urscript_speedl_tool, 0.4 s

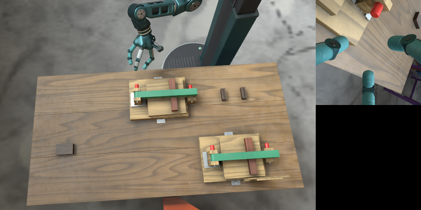R -105 1092 542, -31 66 -68, -86 -51 -10, 59, tips 0 -38 152, 33 19 153, -33 19 153. Base. Camera 1221, -1 95 30, 100 1 0

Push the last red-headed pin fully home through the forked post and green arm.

halt
